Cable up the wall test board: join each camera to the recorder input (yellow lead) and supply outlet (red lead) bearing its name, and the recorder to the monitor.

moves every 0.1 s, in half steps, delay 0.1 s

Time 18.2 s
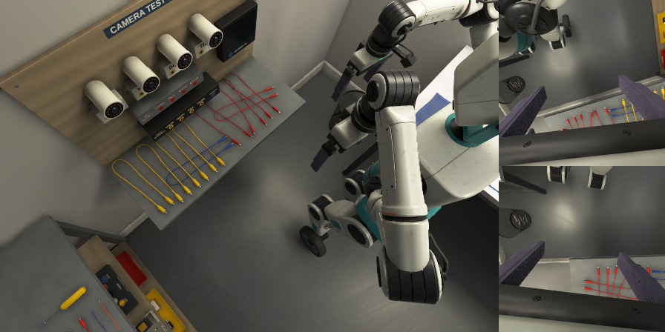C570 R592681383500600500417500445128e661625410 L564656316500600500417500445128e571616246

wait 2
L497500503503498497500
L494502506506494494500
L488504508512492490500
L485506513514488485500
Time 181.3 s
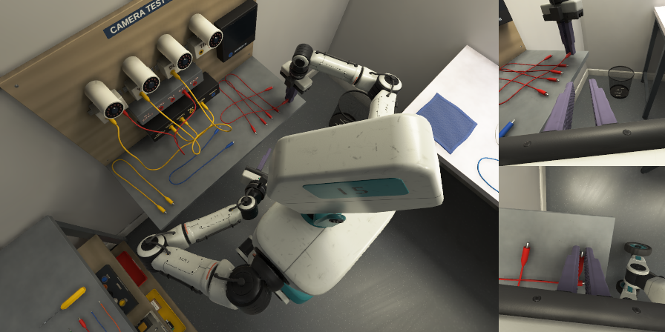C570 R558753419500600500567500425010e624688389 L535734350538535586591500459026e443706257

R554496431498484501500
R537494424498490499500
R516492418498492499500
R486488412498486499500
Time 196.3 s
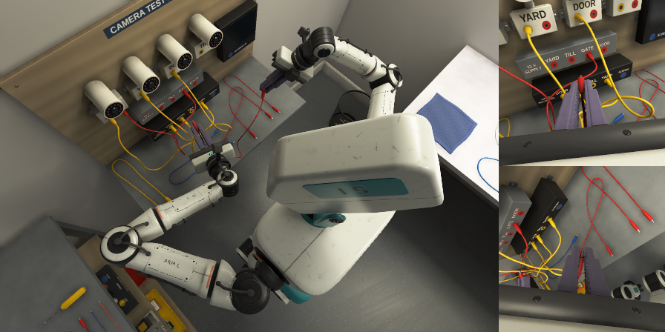C570 R521697393447585503584553492010e621680392 L464705360452534581586501551010e434669259

R480488489500488508500 L444512549500464500500
L438516538500480500500
L432522529502492499500
L430526524
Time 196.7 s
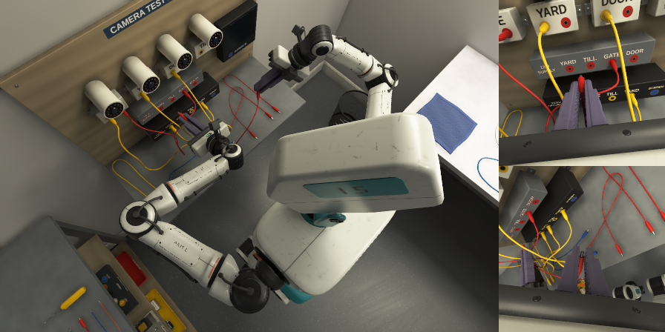C570 R517695391442582500582558499010e618681393 L451707370434535567571501570010e441672275

L439524521
L455520516
L478514509
hold
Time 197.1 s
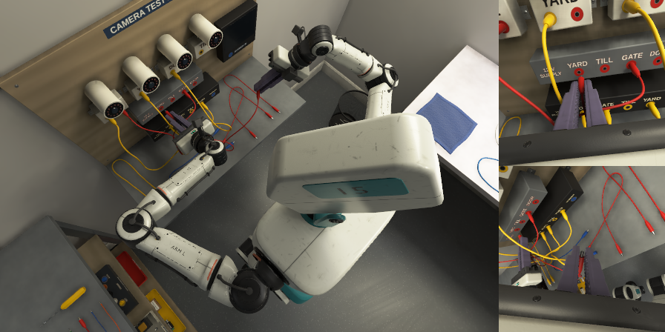C570 R517695391443582500582557499010e619681393 L440712374434534567571500570010e439674271

hold
hold
hold
hold
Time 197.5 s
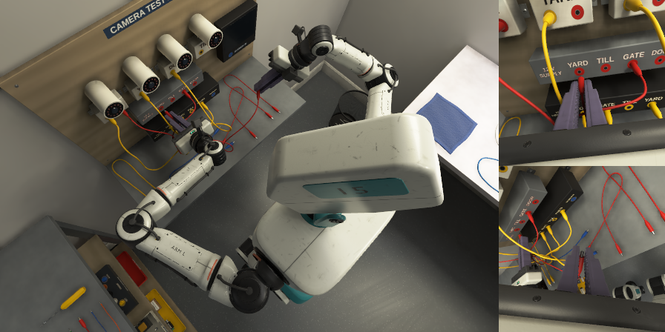C570 R517695391443582500582557499010e619681393 L440713374434534567572500570010e439674270

hold
hold
hold
L493500504501500504500
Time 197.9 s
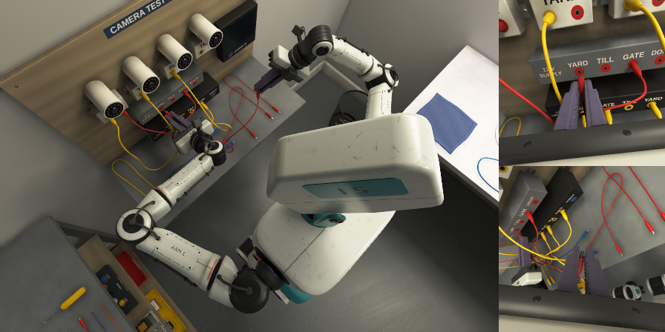C570 R517695391443582500582557499010e619681393 L440713374434534567572500570010e439674270

L486500509504500505500
L485502511
L486500510502500501500
L488500510
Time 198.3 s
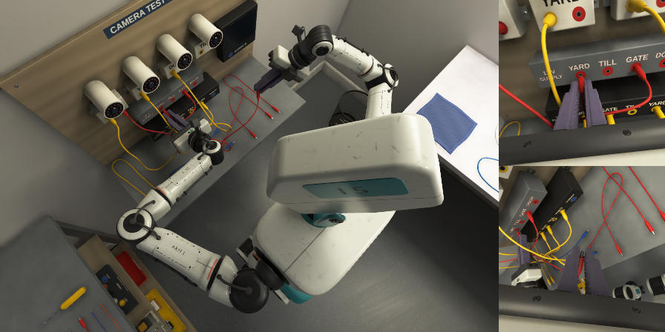C570 R517695391443582500582557499010e619681393 L437713376433532568571501570010e439675271

L490500509
hold
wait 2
L495500504
L498502501
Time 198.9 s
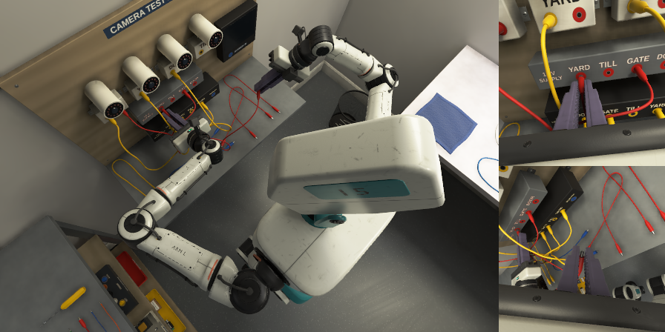C570 R517694391442582500582558499010e619681393 L437713377433531568571500570010e439675271

L503502497
L506502492
hold
hold
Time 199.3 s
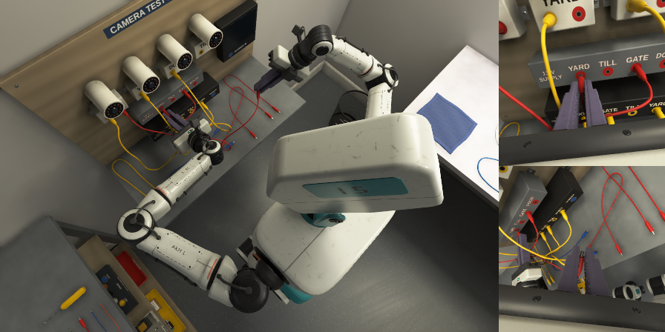C570 R517695391443582500582557499010e619681393 L437713376433531568571500570010e439676271

L497500505
L494500508
L491500511
L490500509
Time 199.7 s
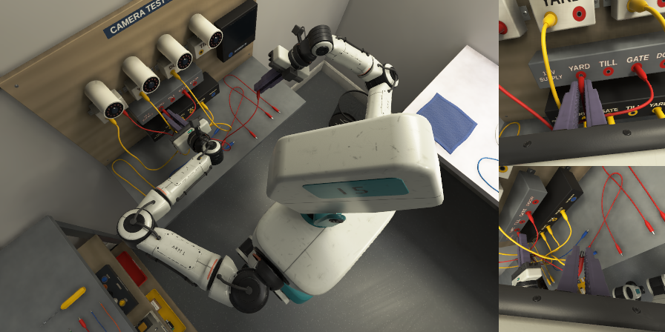C570 R517695391443582500582557499010e619681393 L437713376433531568571500570010e439676271

L492500507
hold
hold
L495500504
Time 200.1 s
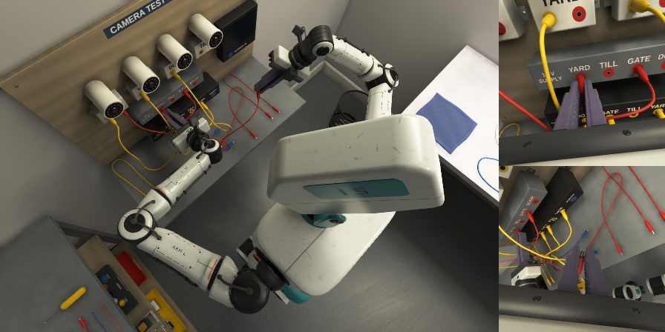C570 R517694391443582500582557499010e619681393 L436713377433531568571500570010e439676271

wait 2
L490500507
L487500512
L483500514
L480500517
L477500520
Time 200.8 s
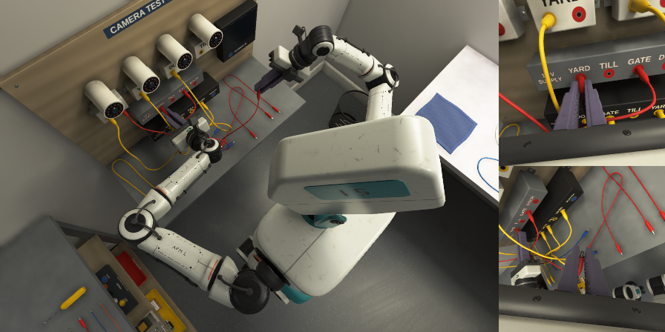C570 R517694390442582500582558499010e619681393 L436713377433531568571500570010e439676271

L475498520
hold
hold
L485500511e501494502
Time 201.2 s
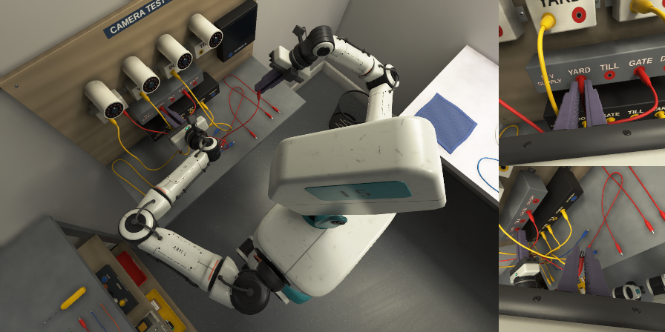C570 R517694390442582500582558499010e619681393 L435713378434532568572501570010e439675271

L490500507
L496500501
L501500498
hold
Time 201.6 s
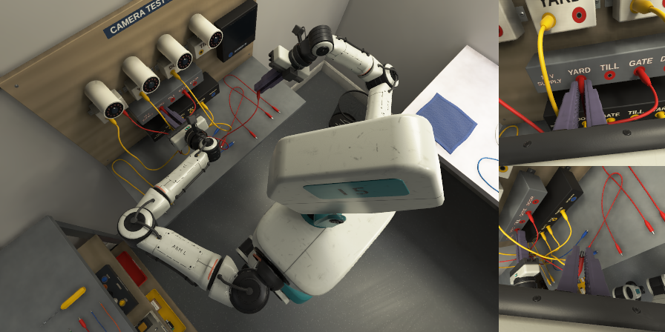C570 R517695391443582500582557499010e619681393 L435713379434532568572500570010e439675271

hold
L501500498500500500514
hold
hold
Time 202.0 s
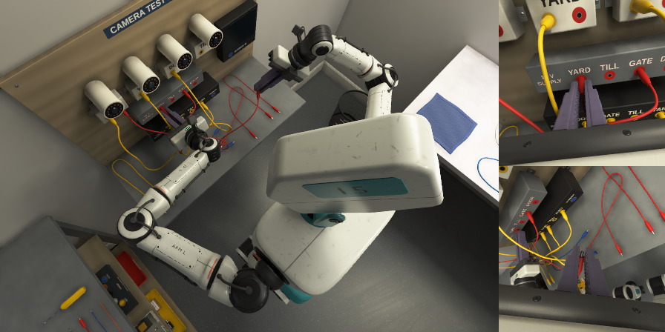C570 R517695391443582500582557499010e618681393 L435713378434531568572500570010e439675271

hold
L501500498
L508500491
L517496482
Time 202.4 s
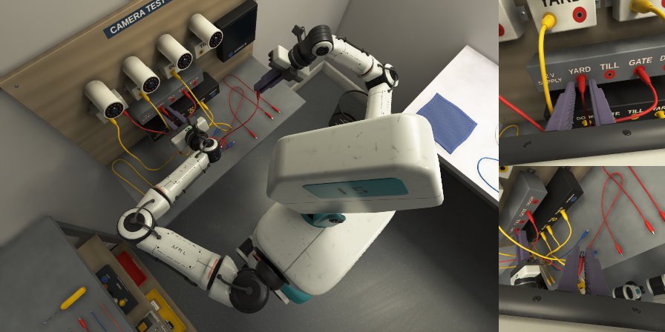C570 R517695391443582500582557499010e618681393 L435713378434531568572500570024e439675271

L524490476500504500500
L531486472500508500500
L538484461500512500500
L548482452500516500500
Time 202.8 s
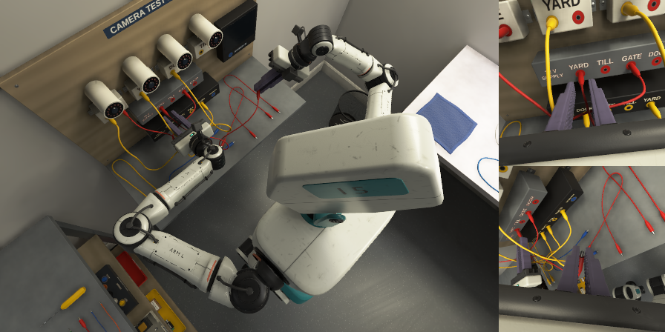C570 R517695391443582500582557499010e619681393 L441711372437531571574500567024e438674268

L556484443500522500500
L561484439500528500500
L565484438500530500500e483484430
L571482445500532500504e489480438
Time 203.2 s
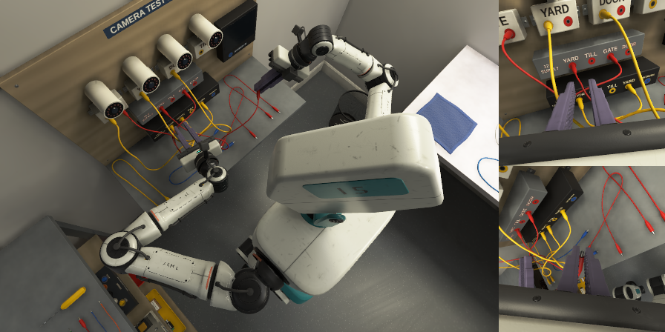C570 R517695391442582499582557499010e619681393 L453707359450531581585500552024e433672256

L583474483498532501500
L592464522498532499500
L594458555498528499500
L592458568498524499500
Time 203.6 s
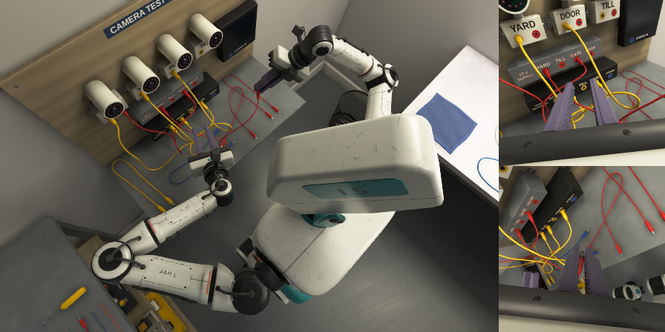C570 R517695391443582500582557499010e619681393 L469702356468532589594501533028e432667251

L593458570498522499500
L595456565498522501500
L599456562498522501500
L599458557498522499500
